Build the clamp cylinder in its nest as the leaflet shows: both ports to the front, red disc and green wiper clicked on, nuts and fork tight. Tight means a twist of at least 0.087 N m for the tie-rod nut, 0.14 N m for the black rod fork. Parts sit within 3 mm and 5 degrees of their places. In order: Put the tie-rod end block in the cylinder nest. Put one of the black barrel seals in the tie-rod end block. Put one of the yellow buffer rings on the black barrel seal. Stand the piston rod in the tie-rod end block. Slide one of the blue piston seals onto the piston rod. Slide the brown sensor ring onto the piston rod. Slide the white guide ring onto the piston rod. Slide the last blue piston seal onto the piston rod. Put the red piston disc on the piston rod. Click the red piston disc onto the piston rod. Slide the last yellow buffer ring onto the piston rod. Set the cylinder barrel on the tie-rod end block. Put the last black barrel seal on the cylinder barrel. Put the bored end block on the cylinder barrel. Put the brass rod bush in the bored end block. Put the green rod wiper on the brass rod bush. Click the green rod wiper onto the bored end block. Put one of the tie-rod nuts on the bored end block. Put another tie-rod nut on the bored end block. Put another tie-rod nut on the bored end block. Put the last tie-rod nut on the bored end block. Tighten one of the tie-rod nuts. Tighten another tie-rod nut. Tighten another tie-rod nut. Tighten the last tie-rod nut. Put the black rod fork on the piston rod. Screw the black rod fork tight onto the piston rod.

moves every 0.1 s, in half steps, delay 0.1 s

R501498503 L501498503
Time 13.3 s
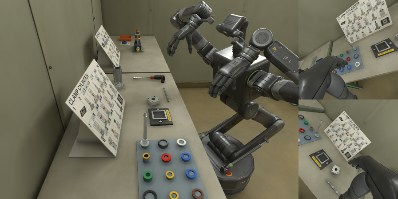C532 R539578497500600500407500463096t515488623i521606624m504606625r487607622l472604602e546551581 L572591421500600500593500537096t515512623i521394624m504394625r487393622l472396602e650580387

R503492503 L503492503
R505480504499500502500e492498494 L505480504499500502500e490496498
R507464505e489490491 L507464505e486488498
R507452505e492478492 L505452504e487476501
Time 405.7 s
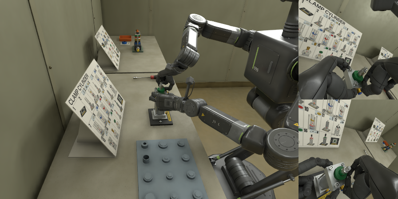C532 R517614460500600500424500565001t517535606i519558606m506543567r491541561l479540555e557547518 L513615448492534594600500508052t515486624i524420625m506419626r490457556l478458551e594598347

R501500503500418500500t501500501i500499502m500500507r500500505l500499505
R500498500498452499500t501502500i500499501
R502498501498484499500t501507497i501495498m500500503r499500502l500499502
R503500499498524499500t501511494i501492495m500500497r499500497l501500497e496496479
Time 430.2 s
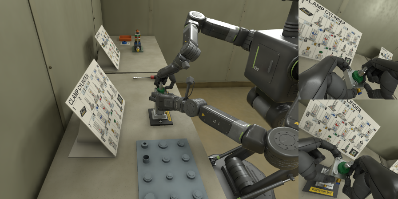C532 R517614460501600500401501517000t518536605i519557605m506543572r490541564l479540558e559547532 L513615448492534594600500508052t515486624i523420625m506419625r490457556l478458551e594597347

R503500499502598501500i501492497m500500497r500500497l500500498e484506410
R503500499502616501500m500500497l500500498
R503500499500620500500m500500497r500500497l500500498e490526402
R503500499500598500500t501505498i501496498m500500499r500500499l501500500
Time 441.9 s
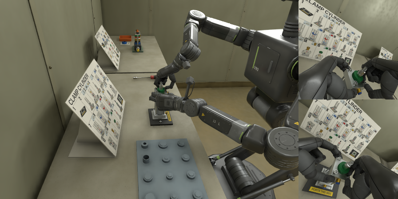C532 R517614460500600500401500513000t518535605i519558606m507543573r491540565l479539559e560545532 L513615448492534594600500508052t515486624i523420625m506420626r490457556l478458551e594597347

R503500499500590500500t500503499i500499500m500500497r500500497e483504419
R503500499500610500500i500498500r500501498l500501498
R503500499502620501500t501504499m500501498e486522394 Lt502464490i499520497
R504500500503614499500t501503499
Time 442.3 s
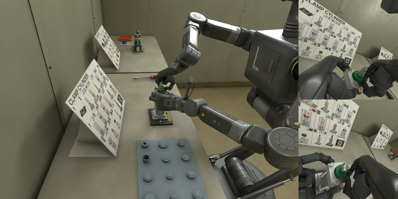C532 R517614460500600500427500568000t517535605i519557606m507543569r490541561l479539556e557547519 L513615448492534594600500508052t515486624i523420625m506419626r490457556l478458551e594598347

R504500500501580498500t501501500i500499500m500500501r500499500l500499500
R503500499500528500500t500499500i500501500r500499501l500499501
R502500501500464500500t500498500e502486520
R501500503500416500500i500501500
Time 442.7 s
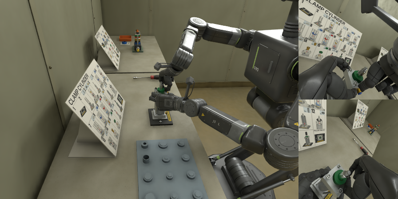C532 R517614460500600500459500591000t517535605i519558606m507543570r490540562l478539556e556551508 L513615448492534594600500508052t515486624i523420625m506419626r490457556l478458551e594598348

R500500504500390500500e509472586
R500500504500384500500
R501500503500396500500
R501500503498418499500t501499501i500500502m500500504r500500504l501500503e515498572
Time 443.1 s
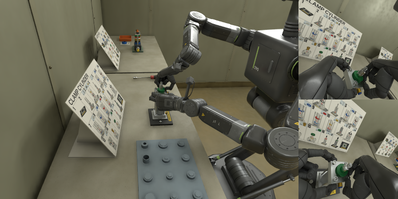C532 R517614460500600501408500539002t517534605i519558606m507543570r490540562l478539557e558546523 L513615448492534594600500508052t515486624i523420625m506419626r490457556l478458551e594597348

R502500501498452499500t501501500i500501501
R502500501498486499500t501506498i500497499m500500501r500501501l500501501
R502500501500524500500t501511496i501492497m500500497r500500497l500500497
R502500501500558500500t501510496i501491497r500500497l501500497
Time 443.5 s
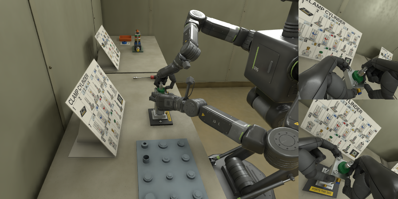C532 R517614460500600500401500512000t518536605i519558606m507543573r490540565l479539559e560545533 L513615448492534594600500508052t515486624i523420625m506419626r490457556l478458551e594598347

R503500499500590500500m500500497r500500497l501501497e483504419
R503502499500610500500t502511495i502491496m500500497r500500497l501501498
R503502497500620500500m500500497l500500498
R503502497500616500500t501508496i501493497l500500499e491530405
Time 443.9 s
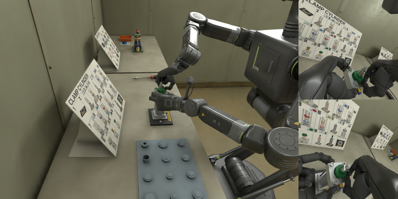C532 R517614460500600500426500568000t517536606i519557607m507543568r490540561l479540555e557546520 L513614448492534594600500508052t515486624i523419625m506419626r490457556l478458551e594597348

R501502498502578501500t501503499i500497499m500500501r500500501
R500502500503530499500t500499500i499500500m500500502l500500501
R501502503501466498500t501498500i500501500
R501502503498416499500t501498501i500502500
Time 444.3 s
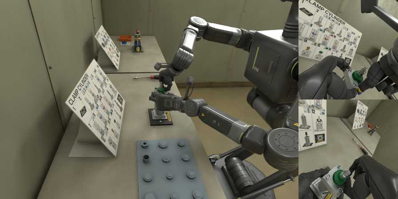C532 R517614460500600501459500591000t516535606i519558607m507543569r490540561l479540555e556550507 L513614448492534594600500508052t515486624i523419625m506419626r490457556l478458551e594598348

R500500504498388499500e508472588
R500500504500386500500t501499500
R501500503500400500500t500499500
R501502503500420500500t500499500
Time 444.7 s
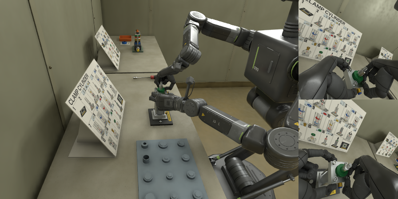C532 R517614460500600501408500539002t518534606i519559606m507543569r490540561l479540555e558546523 L513614448492534594600500508052t515486624i523419625m506419626r490457556l478458551e594598347

R502500501498452499500i499501501e510502543
R502500501498482499500
hold
Rt500501500
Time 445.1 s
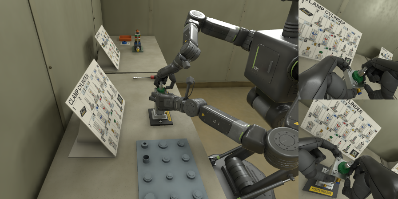C532 R517614460500600500401500510003t518533606i518559606m507543569r490540561l479540555e560546533 L513614448492534594600500508052t515486624i523419625m506419626r490457556l478458551e594598347

R502500501500502500500
R502492501 Lt501481497i499510499m500509498
R501476503 Lt500499500i500500501m500501500
R500456511m500500501r500500501l501500501 Lt500501500i500499500m500499500
R499440523t500499500i500501500m500500502r500500502l500500502 Lt500501500i500498500m500498500
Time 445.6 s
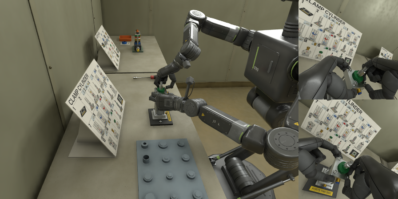C532 R517612460500600501401500510003t518534606i518560607m507543569r490540561l479540555e560545533 L513615448492534594600500508053t515487624i523419626m506419626r490457556l478458551e594598347

R501448524e516472524 Lt500501500m500498500
R501470513m500500502r500500502l500500502 Lt500502500i500498500m500498500
Rt500499501m499500502r500500502l500500502 Lt500509500i500492500m500492500r500500503l500501503
Ri500500501m499500502r500500502 Lt500511500i500486500m500489500r500501504
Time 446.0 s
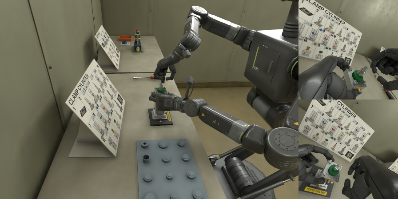C532 R517603464500600500401500511004t518533606i518561607m507543571r490540563l478540557e563540537 L513615448492534594600500508058t515489624i523416626m506416626r490457556l478458551e594598347

Rm500500502r500500502 L503496484i500490500m500492500r500502507l501502506
Rl500500501 L505490457t500504500i500497500m500498500l500501504
L508486436i500503500r500500504l500500503
L509486428t500499500m500501499r500500502l500500502
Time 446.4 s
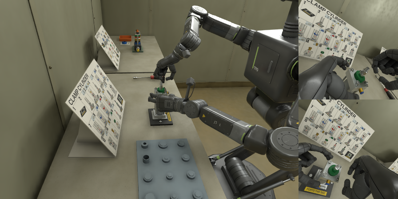C532 R516603464500600500401500511005t518532607i518561608m506543573r490540566l478540559e563540537 L513614444492534594600500508079t515500624i524405626m506407626r490459562l479460556e595595345

L507488442r500500502
L503492468
Lr500500502l500500501
hold
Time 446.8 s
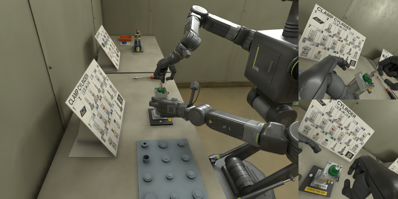C532 R517603464500600501401500511005t518532607i518561608m507543574r490540566l478540559e563540537 L514612433492534594600500508076t515499624i523407626m506408625r490459565l478460558e598582337

hold
Ll501501501
hold
L504496502
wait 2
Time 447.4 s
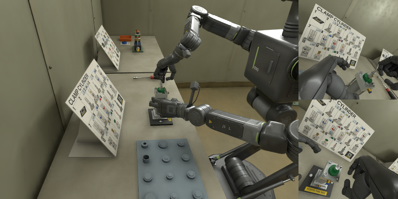C532 R516603464500600501401500511005t518532607i518561608m507543574r490540566l478540559e562540537 L514612433492534594600500508076t515499624i523407626m506408625r490459566l479461560e598582337

hold
Rt500499501i499502502m500500502
Rt500493508i499510511m499500510
Rt500480516i498525517m498514534 L503498503
Rt501465516i505538513m497537547
Rt500467510i506533505m500555540
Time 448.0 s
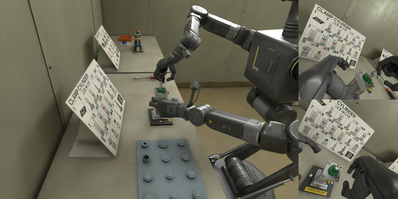C532 R516603464500600501401500511018t518525615i517572620m506543586r490540566l478540559e562540537 L514612433492534594600500508076t515499624i523407626m506408625r490459566l479461560e598582337

Rt499476502m501551519
Rt497488498i503507499m502528503
Rt497494498m501514499
Rt498497499
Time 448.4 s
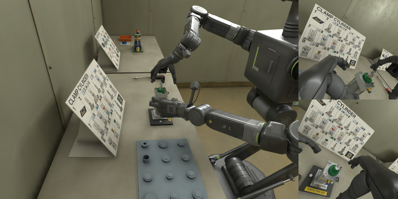C532 R516603464500600501401500511096t517491624i523605624m506601626r490540566l478540559e562540537 L514612433492534594600500508076t515499624i523407626m506408625r490459566l479461560e598582337

hold
hold
Lt500503500i498497500m499510499
Lt500507500i496492500m499531487
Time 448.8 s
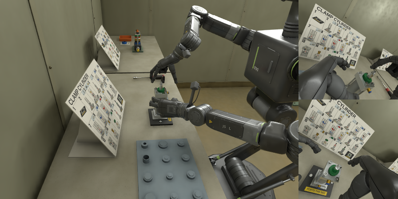C532 R516603464500600501401500511096t515488623i523604625m506607625r490540566l478540559e562540537 L514612433492534594600500508076t515499624i523407626m506408625r490459566l479461560e598582337

Lt500511499i493489498m499546464
Lt500511499i493491498m500536456
Lm501518467
hold
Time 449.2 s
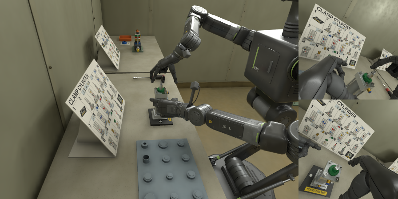C532 R516603464500600500401500511096t515488623i523604625m506607625r490540566l478540559e562540537 L514612433492534594600500508071t515511623i516395624m505454586r490459566l479461560e598582337

Lm501502493
Lm500500495
R501500503496500500500t500502500i500499500m500499500 L505496504496498498500t500497501i500503501m500500496e504512502
R499502506485498500500t500506502i500497501m500496501r500500499l501500499 L505494509491492492500e511540505
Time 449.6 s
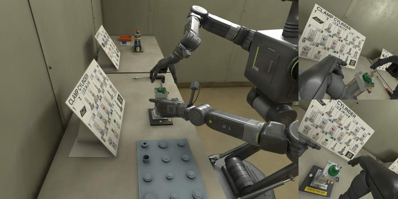C532 R516603464500600500401500511096t515488623i523604625m506607625r490540566l478540559e562540537 L514612433492534594600500508072t515512623i515395624m506457575r490459566l479461560e598582337

R498506510476496501500t500502501i501500500m500498500r499500500l501499500 L506490511486484487500e511552509
R497508516469496502500i501503499 L505488513482478486500t500495501i500503501
R497510516464494502500m501500500 L506482516478476484500t500494501i500505501
R495510517461494501500t500501501i500502500 L506482516477474482500t500486503i500514503m500500498r500500498l500499498
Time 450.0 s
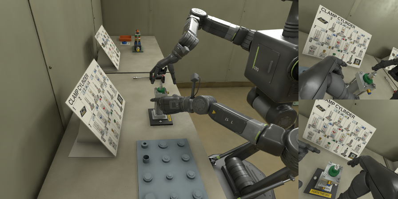C532 R516605465500599483400502509096t515491624i524602626m506604625r490540566l479539559e564544545 L515611435485544588598492520065t515507624i515398625m506457574r490459566l479461560e600590339

R494512515459494500500t500507502i500499500m500497500r500500499l500500499 L506482516476472479500t500496500i500504500m500499500r500501500l500499500
R494514515458496502500t500503501i500500499m500499500r501500500l500501500 L506484516476472479500t500498499i500502499m500500501l500500501
R496514516458496502500t500503501i500499500 L508484517476474481500t500503498m500500501r500500501l500501501
R496512516461494501500t500507501i500497501m500497500r500501499l500500499e532540548 L508484517476476481500t500497499i500502499
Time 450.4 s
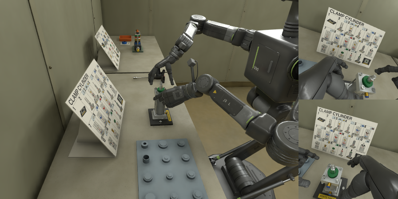C532 R514608467501590456400503504092t515495625i524601625m506603626r490540566l479539559e570554558 L516608437477560576590483540054t515500625i515406626m506456574r490460566l479461560e593590344

R496512514461494501500t500501499i500497500m500496499r500501500l500500501e530538541 L506484518476474479500i500505499
R495514513458494502500t500500499i500496500m500496500e530542537 L506486518476474479500t500494497i500506496
R495516513458494502500t500496499i500501500m500499500r500500501l500500501 L506486518476474479500t500494494i500507493
R495514513460494502500t500506501i500497501m500495501r500500499l500500499 L506484516476474479500t500491487i500505492
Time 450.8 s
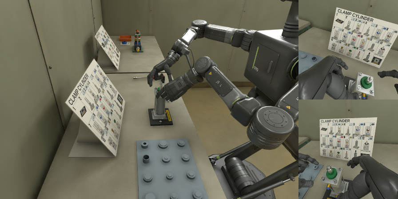C532 R513610469503574433400503499086t515497625i524597626m506599625r490541566l478539560e576562567 L516606440474575561579479558046t515495623i515412623m506456574r490460566l479461560e582584354

R495516511461496501500t500501500i500498500m500498500r500499500l501500500 L506486516476474479500t500494491i500504492e453458569
R495514507461496501500t500503500m500495500 L504486515476474481500t500495491i500504493
R497514503463494500500t500500499i500499499r500500501 L504486515477476482500t501494493i501504493
R497514501467496501500t500502500i500497500m500497500 L505488513479478482500i501506494e470454561
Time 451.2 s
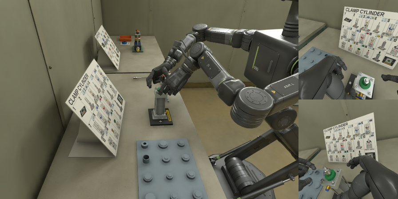C532 R512613470506553415400502494081t515499625i524596626m506595625r490540566l479539560e580569572 L517604443476587543563480575035t515487611i515419613m506456574r490460566l479461560e573577367

R496508490471498503500i500499500 L505488513479478482500i501504496e474438561
R501510472473496502500t500509501i500496501m500495500r500500498l500500498 L503486512477476482500t501495499i501506498e477426569
R503502458482498501500t500499500i500501500m500499500r499500500l499500500 L504486515478474480500t500495499i501508499e482424577
R504502454494500499500t500507500i500497500m500496500r500500499l500500499 L504486515478474480500t501493500e488428580
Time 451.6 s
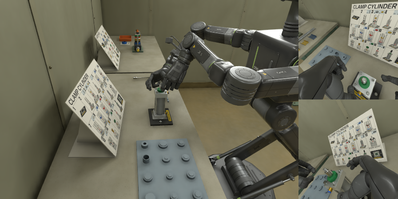C532 R511615467508535407400500491073t515504625i524593626m506591625r490540565l479539559e577566569 L518602445482595526548485587025t517481607i517425608m506456574r490460566l479461560e567565380

R505498467t500496499i500501499m500502500r500500501l500500501 L504486515478474480500t501491500i501505500e493436582
Rt500500499i500501500m500499500 L503486514476474479500t501492500i500505500e499444589
Rt500496500i500501500m500502500 L503486514476474481500i500505500e503464590
Rt500498500 L503486514477476482500t500495500i500505500e508468593
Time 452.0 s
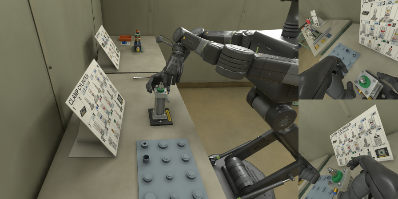C532 R511615462508534406400500491074t515503625i524593626m506591626r490540566l479539560e576575567 L518600448494599508529494596012t517471607i517433608m506456574r490460566l479461560e566552397

Rt500498500 L503492508486484487500t500501500i501505500e508478562
Lt500501500
Lt500499500
Lt500499499i500502499
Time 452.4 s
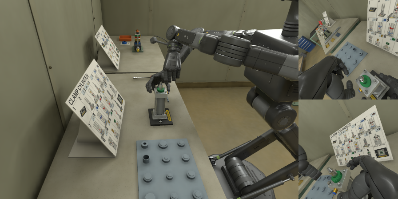C532 R511615462508534406400500491076t515501625i524593626m506592626r490540566l479539560e576575567 L519599449501600499520500598008t518470607i518438608m506456574r490460566l479461560e567547409

Lt501494497i501507497m500500498r500500498l500499498
Lt500499500i500501500m500500501r499500500l500499500
Lt500496499i500504499m500500499r500500498l500499499
Lt499501502i499496502m500500501r500500501l501500501
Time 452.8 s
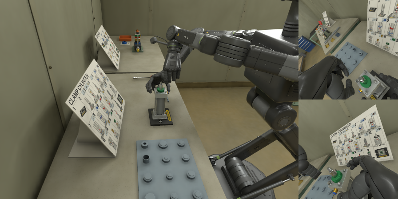C532 R511615462508534406400500491076t515501625i524593626m506592626r490540566l479539560e576575567 L519599449501600500520500598002t518466605i519442606m506457574r490460565l478461559e567547409

L502498496t500501501
hold
hold
hold
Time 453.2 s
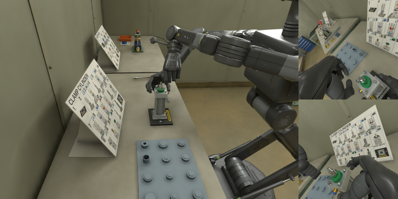C532 R511615462508534406400500491076t515501625i524593626m506592626r490540566l479539560e576575567 L519599449500600500520500598005t518467607i518439608m506457574r490460566l479461559e567547409

R505496487e491490492 L503506497
R507496483t500502500i500499500m500497500e486478487 L503516497
R504496484t500504500i500497500m500495500e489480491 L502520496
R502496494e495492496 L501518498
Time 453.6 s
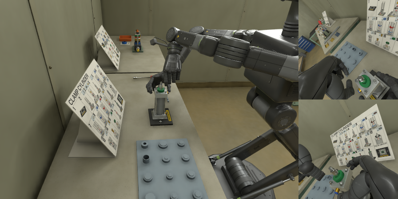C532 R512615460508534406400500491074t515502625i524592626m506591626r490540566l479539560e575572566 L519602449500600500520500598005t518467607i518438608m506457574r490460566l479461559e566548409

Rt500504500i500497500m500495500 L503520499
Rt500504500i500497500m500495500 L504520500502500501500
Ri500497500m500495500 L503520499
Rt500504500i500497500m500495500 L501518498
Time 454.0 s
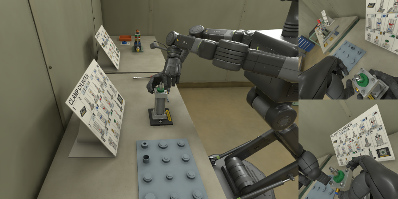C532 R512614460508534406400500491064t515507625i524588626m506584626r490540566l479539560e574571565 L519606449500600500520500598005t518467607i518438608m506457574r490460566l479461559e566551408

Rt500504500i500497500m500495500 L501518498
Ri500497500m500495500 L503518499
Rt500504500i500496500m500500499 L503512497
Rt500499500 L503502497
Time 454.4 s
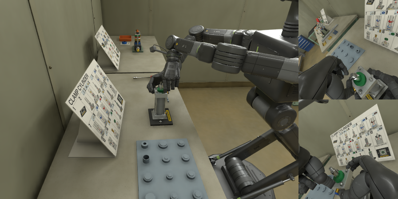C532 R511614460508534406400500491058t515510625i523585626m506581626r490540566l479539560e574571565 L518610449500600500520500598005t518467607i518438608m506457574r490460566l479461559e566553408

Ri500496500
Ri500496500
Ri500496500m500500501
Rt500505499i500498499m500498500
Rt501520498i499491499m500491499r500500498l500500498
Rt502532494i499485498m500485497r500500497
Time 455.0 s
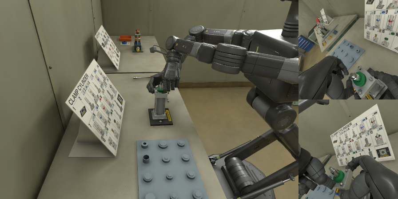C532 R511614460508534406400500491057t515509625i524580626m506582625r490540566l479539560e574571565 L518610449500600500520500598005t518467607i518438608m506457574r490460566l479461559e566554408

R503496497t502535492i499482497m499483496l501500497
R504496495t503536491i499479496m499481495r500500497 L502498496
R505496493t503536491r500500497l501501497
hold
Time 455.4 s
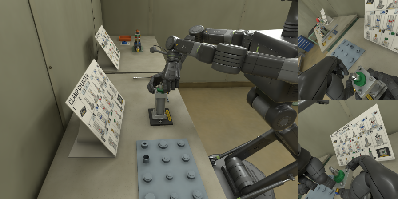C532 R512614460508534406400500491052t515513624i524580625m506580625r490540563l479539557e574571565 L519610449500600500520500598005t518467607i518438608m506457574r490460566l479461559e566553408

Rr500500497l500500498
Rr500500497l500500498
hold
Rr500501498l500501498 L503500497
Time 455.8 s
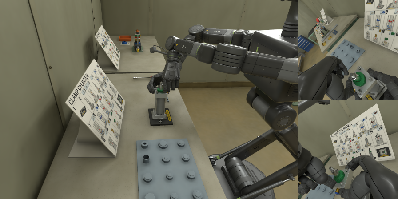C532 R512614459508534406400500491052t515513624i524580625m506580625r491540559l479540554e574570565 L518610449500600500520500598005t518467607i518438608m506457574r490460566l479461559e565553408

L505506498
L505512498
Rr499501499l500501498 L503516499
L503512499
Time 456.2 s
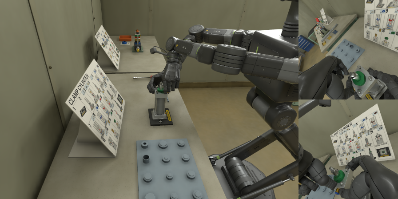C532 R512614459508534406400500491052t515513624i524580625m506580625r491541558l479541552e574570565 L519612449500600500520500598005t518467607i518438608m506457574r490460566l479461559e565554408

L503506499
Rr500501499
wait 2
Lt500496500i501505500
L503498497500502500500t500495498i501504498m500500499r500500499l500500499
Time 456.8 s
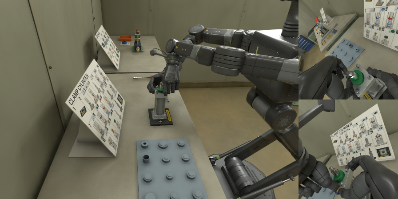C532 R512614459508534406400500491052t515513624i524580625m506580625r490542556l478542551e574570565 L519614449500600500520500598005t518467607i518438608m506457574r490460566l479461559e565555408

L503498497500526500500t501491496i502508496m500500497r500500497l500500497
L502498496500556500500t501491495i502509494
L500496496500588500500t501491495m500500497r500500497
L499496497502608501500i501511494m500500497r500500497l501499498
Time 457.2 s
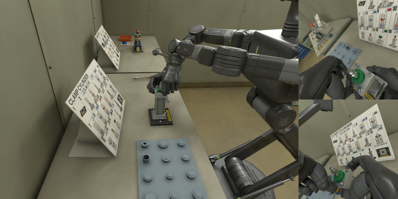C532 R512614460508534406400500492052t515513624i524580625m506580625r490542556l478542551e574570565 L519614449501600500537500593001t518464605i519440608m506456572r490460564l479461557e565554403

L498496499502618501500t501492496m500500497l501499498
L498496504502614501500t501495498i501508496
L499496506502578501500t501500500i501501499m500500501r500500501l500501501
L501496509502530501500t500504502i500497501m500500502
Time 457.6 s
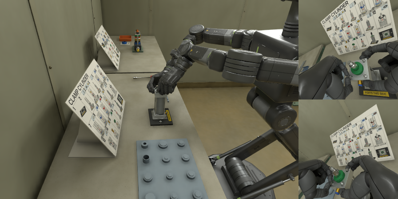C532 R512614460508534406400500492052t515513624i524580625m506580625r490542556l478542551e575570565 L518614447500600499590500543000t517460603i518442607m506456568r490460561l479460555e567552384

L502496512502466501500i500496501
L503496512502416501500t500503501
L503496512500388500500e482518608
L503498508500384500500e488520610
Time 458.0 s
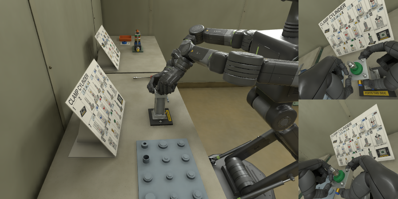C532 R512614460508534406400501492052t515513624i524580625m506580625r490542556l478542551e574570565 L518614447500600501584500555002t516464605i518438608m506457570r490460562l479461556e567553387

L505498504500396500500
L504498500498416499500t501499500i500502498m500500504r500500504l500500503
L503496497498450499500t501495499i500505498m500500503r500500502l500500502
L503498497500484500500t501491497i501508496m500500499r500499499l500499499
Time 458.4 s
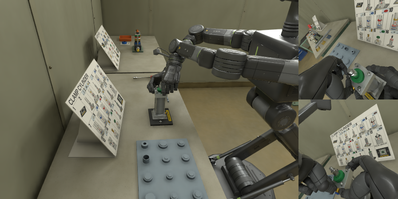C532 R512614460508534406400500492052t515513624i524580625m506580625r490542556l478542551e574570565 L519614449500600500528500596002t517465606i518438608m506457571r490460563l479461557e565557405

L503498497500522500500t502488494i502511495r500500497
L502498496500556500500t501491496i501507497m500500497r500500497e500480459
L500496496500588500500t502491495i502507496m500500497r500500497l501499498
L500496496502608501500t502491495i502508496m500500497l501499498
